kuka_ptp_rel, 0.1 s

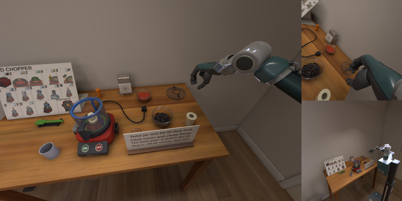R joints 83 77 -64 110 81 -61 17, 551 -292 252, 19 6 -98, 94 29 20, 20, tips 15 30 124, 24 64 126, 6 64 125, -10 40 66, -22 39 59. Torso joints 689. Base. Camera 136 -17 557, 74 -11 -67, -15 -99 0

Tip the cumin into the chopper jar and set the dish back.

PTP_REL {A1 -0.33, A2 -0.61, A3 -0.21, A4 0.63, A5 -0.27, A6 -0.28, A7 0.13}
GRIP(29.1)
SET_thumb({thumb_x 0.0, thumb_y -5.0, thumb_z 0.0})
SET_index({index_x 0.1, index_y 6.5, index_z 0.1})
SET_middle({middle_x 0.0, middle_y 6.0, middle_z 0.0})
